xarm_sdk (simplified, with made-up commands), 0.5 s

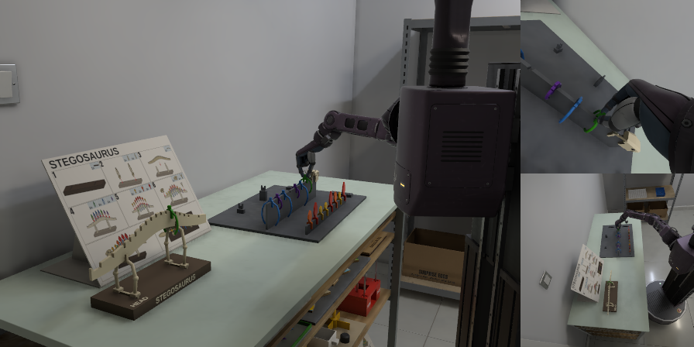R 263 -694 110, 0 0 -100, 92 -40 0, 0, tips 12 31 104, 13 47 106, 5 37 55, -8 33 50, -18 33 45. Base. Camera 342 908 474, 4 -97 -22, -100 -4 0
arm.set_servo_cartesian([263.4, -694.5, 110.3, -179.9, -0.2, 66.3])
arm.set_gripper_position(0)
arm.move_thumb(12.3, 30.6, 104.4)
arm.move_index(13.5, 46.9, 105.5)
arm.move_middle(5.3, 37.0, 55.1)
arm.move_ring(-7.9, 33.4, 49.9)
arm.move_little(-17.6, 32.8, 45.0)
base.move(0.0, 0.0, 0.0)

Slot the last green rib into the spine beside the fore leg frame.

arm.set_servo_cartesian([310.7, -658.9, 199.5, -179.9, -0.2, 66.3])
arm.move_thumb(13.3, 39.0, 101.9)
arm.move_index(14.5, 38.4, 102.2)
arm.move_middle(5.3, 37.8, 54.3)
arm.move_ring(-8.9, 35.1, 48.2)
arm.move_little(-17.7, 34.5, 43.4)
base.move(0.0, -0.2, 0.0)
